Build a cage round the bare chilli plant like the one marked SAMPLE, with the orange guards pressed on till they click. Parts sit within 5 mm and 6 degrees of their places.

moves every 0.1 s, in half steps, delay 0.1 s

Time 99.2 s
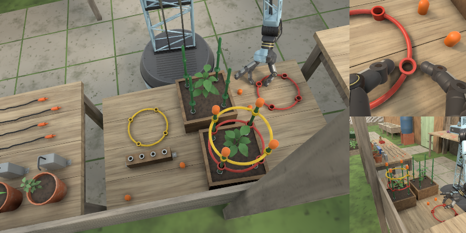C564 R584784428484570430403500523046t500464676i530625657m500534678r470625656e560626474

Rm500495500
Rt500505500m500495500
R497506500t500505500m500495500r500499501
Rt500505500m500495500
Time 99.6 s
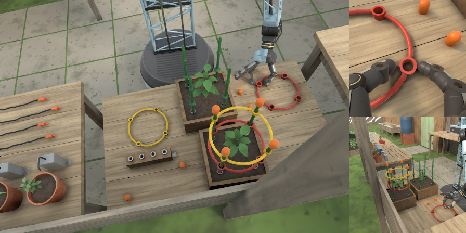C564 R584785428484569430403500522039t500466676i530625657m500528678r470626656e560627474

Rt500505500m500495500
Rt500506500m500495500
Rm500495500
Rt500506500m500494500
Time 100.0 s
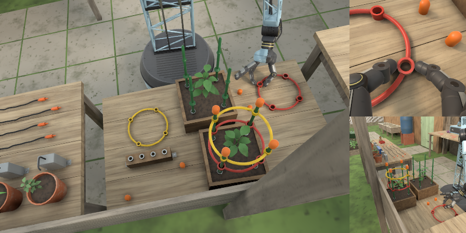C564 R584785428484569430402500522030t500469676i530625657m500522678r470626655e560627474

Rt500507498i500499501m500491497r500498502
Rt500520493i500494505m500473488r500493506
Rt500531487i500493506m500458476
Rt500535484i500492506m500454471r500493506
Rt500535484i500492506m500454472r500493506
